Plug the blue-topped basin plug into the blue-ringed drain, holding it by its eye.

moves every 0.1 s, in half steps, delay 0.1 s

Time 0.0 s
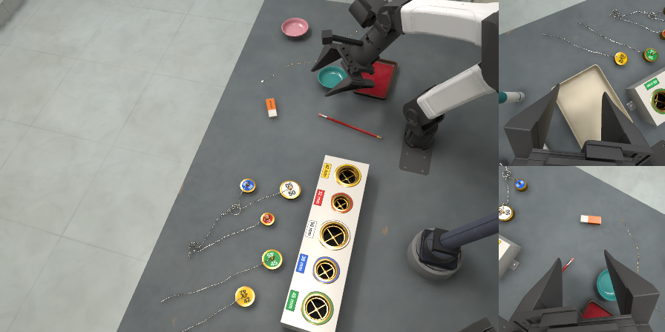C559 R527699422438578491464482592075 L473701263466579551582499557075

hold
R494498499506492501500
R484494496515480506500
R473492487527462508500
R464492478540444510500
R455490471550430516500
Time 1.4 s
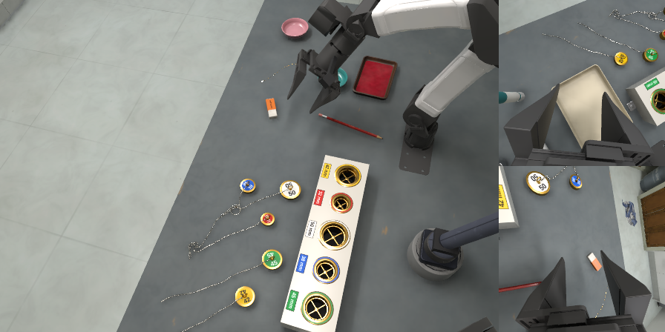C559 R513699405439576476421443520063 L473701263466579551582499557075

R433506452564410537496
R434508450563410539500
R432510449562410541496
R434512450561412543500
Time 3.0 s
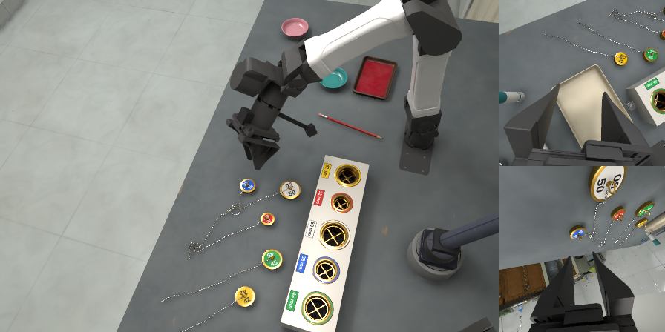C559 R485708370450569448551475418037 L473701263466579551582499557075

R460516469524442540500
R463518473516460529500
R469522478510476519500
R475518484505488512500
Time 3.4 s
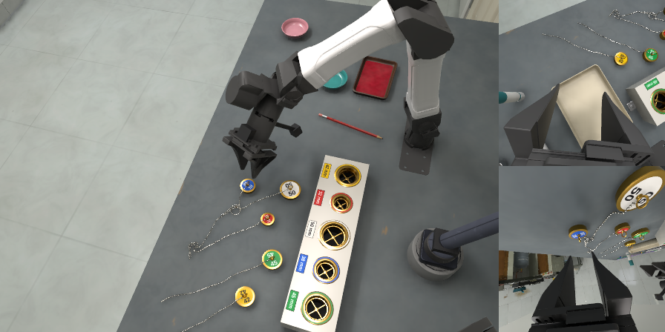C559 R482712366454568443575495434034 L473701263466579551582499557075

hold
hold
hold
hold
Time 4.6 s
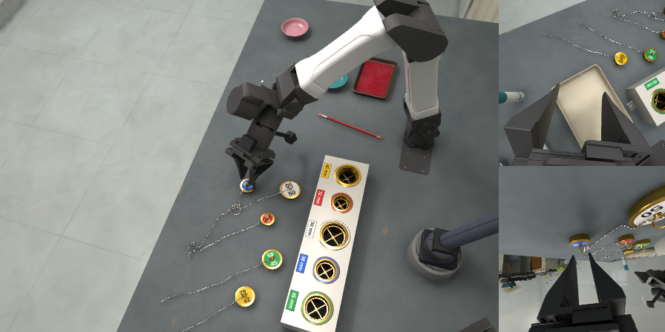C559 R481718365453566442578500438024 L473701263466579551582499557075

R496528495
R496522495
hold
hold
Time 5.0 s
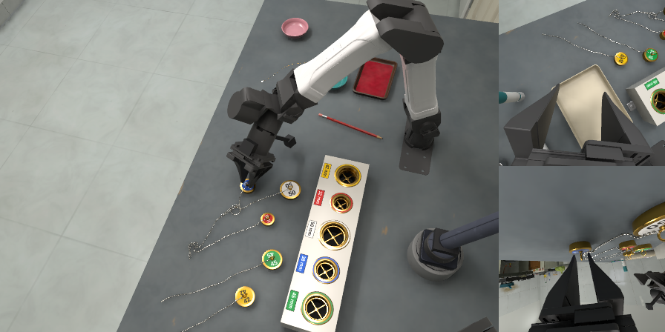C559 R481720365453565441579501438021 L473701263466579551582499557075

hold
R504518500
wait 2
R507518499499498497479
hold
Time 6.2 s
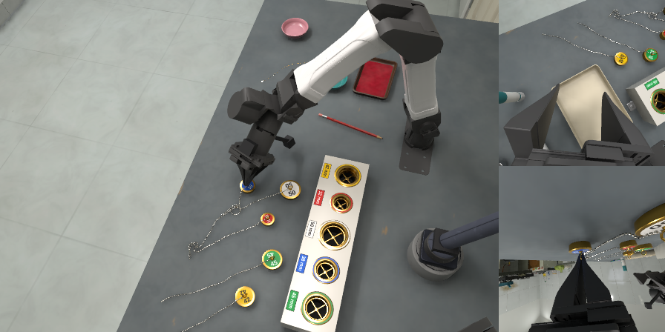C559 R480720364452564440579501439001 L473701263466579551582499557075

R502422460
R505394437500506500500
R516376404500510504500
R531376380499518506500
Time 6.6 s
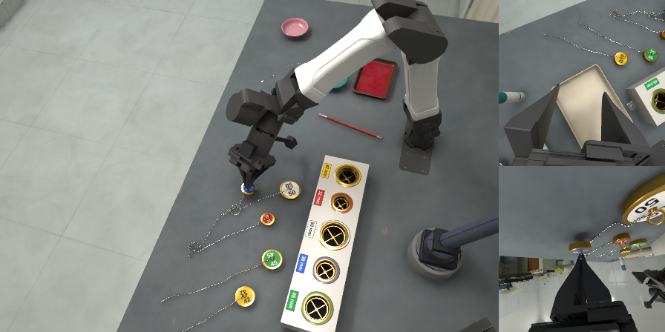C559 R482714359454566440580500439001 L473701263466579551582499557075

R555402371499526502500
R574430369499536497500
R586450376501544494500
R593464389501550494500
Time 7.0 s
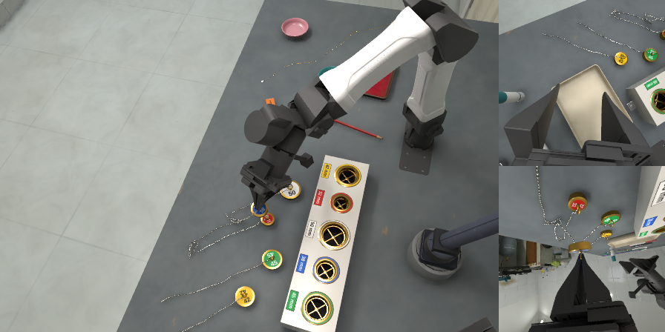C559 R490700336450564441577502437001 L473701263466579551582499557075

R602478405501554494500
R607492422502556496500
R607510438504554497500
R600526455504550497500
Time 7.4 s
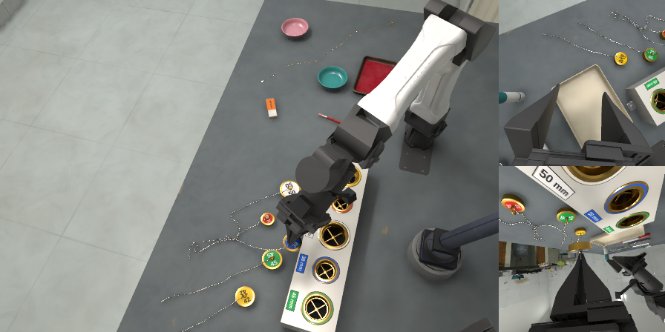C559 R507697317444566449567500426001 L473701263466579551582499557075

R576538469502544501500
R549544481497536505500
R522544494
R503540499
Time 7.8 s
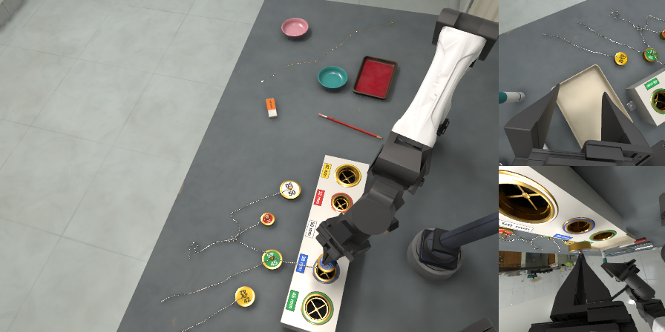C559 R521702309439567458557501418001 L473701263466579551582499557075

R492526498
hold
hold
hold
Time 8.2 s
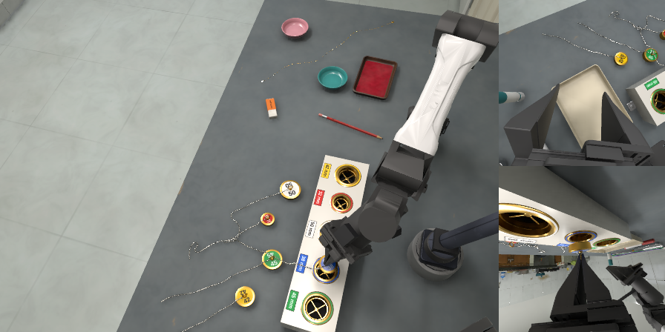C559 R521706310436566462552501415001 L473701263466579551582499557075

hold
hold
hold
R498502495490502506500
R499496493483502511500
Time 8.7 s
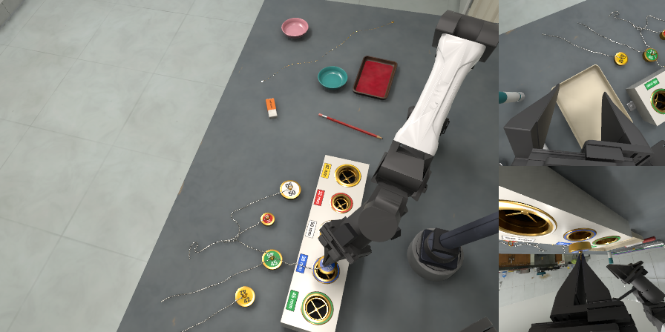C559 R521706309435565461551500414001 L473701263466579551582499557075

R500504491482502513500
R500506491
R495502484
R495514488490502506500
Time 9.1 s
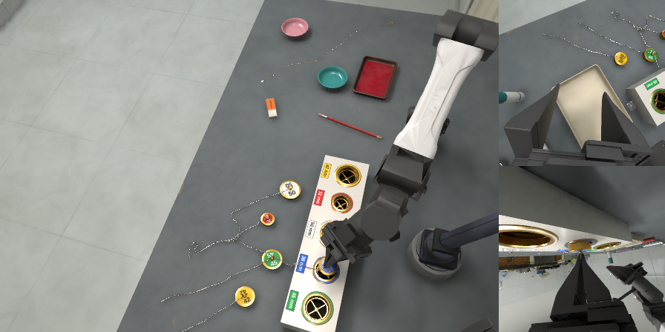C559 R522709309433562459552499414001 L473701263466579551582499557075

R498522492
R499528497497500501500
R509544512508500493500
R519562531519498486500
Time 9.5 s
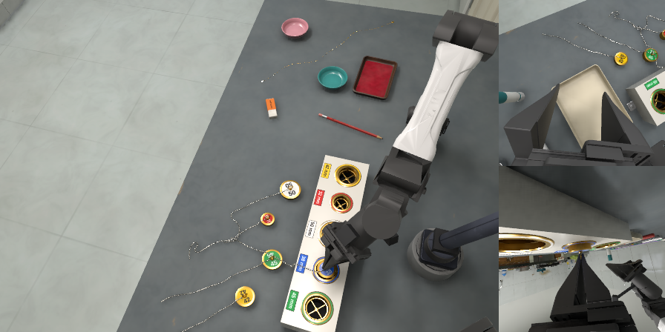C559 R521710308432559457551497414001 L473701263466579551582499557075

R533580548528496479500
R548600567539496471500
R565622586547494464500
R579642605557494458500
R593660626566494450500
R606674643574492445500
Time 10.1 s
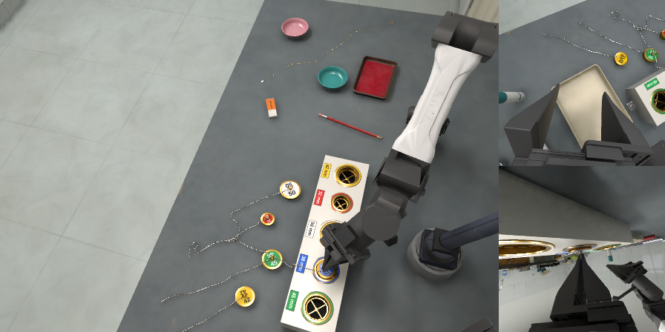C559 R521712309432560457552498414001 L473701263466579551582499557075

R607674646576494444500
R607672646
hold
hold
R500500500500500500500
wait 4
R510516508505498496500
R510522510507498495517
R512522511508498493500
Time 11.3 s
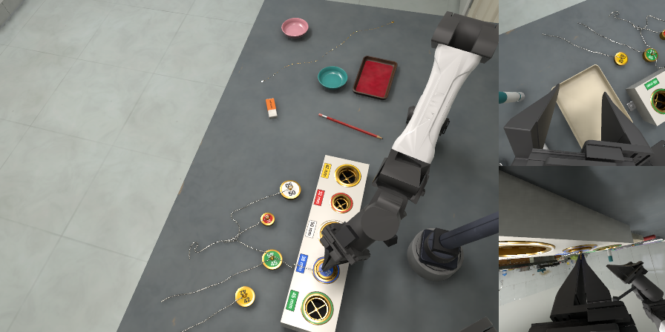C559 R521711309432559457551497414002 L473701263466579551582499557075

hold
hold
R509516509506498494514
R509494505504498497500
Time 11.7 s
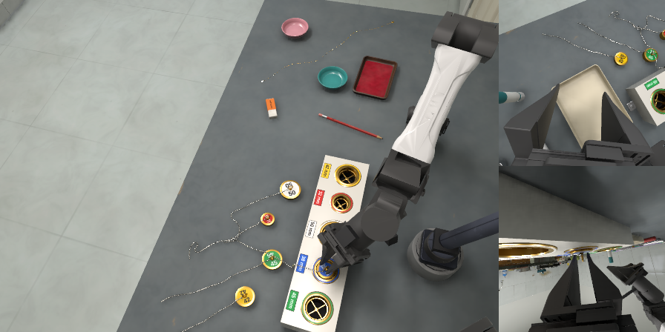C559 R521712309432560458551498414029 L473701263466579551582499557075

R511468504501498498513
R518438508
R526410512498498499505
R527388508
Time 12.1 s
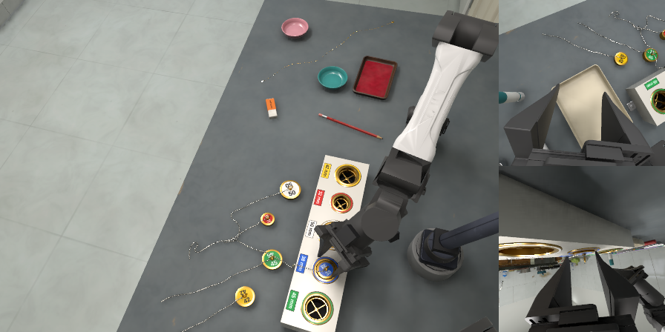C559 R523711311433563459552499414050 L473701263466579551582499557075

R529390509
R525420513
R520454518
hold
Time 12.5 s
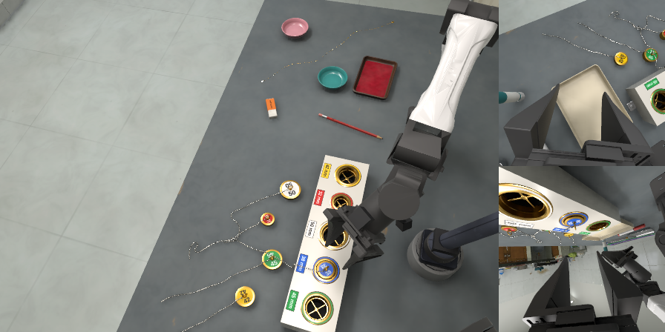C559 R526695310433559455553496416050 L473701263466579551582499557075

R510490515505504498500
hold
hold
hold
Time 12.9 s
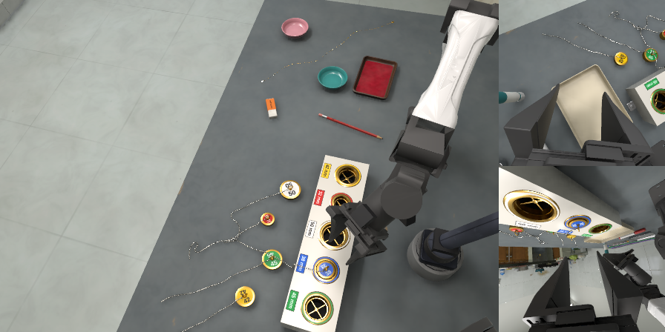C559 R527696312434562457553498415050 L473701263466579551582499557075

hold
hold
hold
R498480499
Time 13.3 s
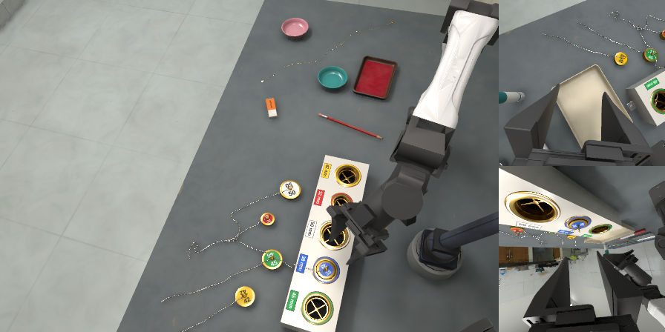C559 R527696312434562458553499415050 L473701263466579551582499557075

hold
hold
hold
hold
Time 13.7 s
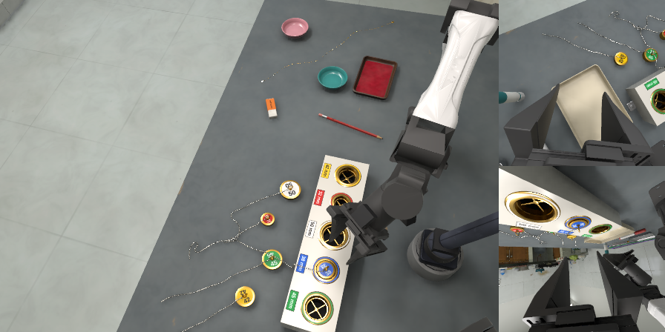C559 R527696312434562458553499415050 L473701263466579551582499557075

done
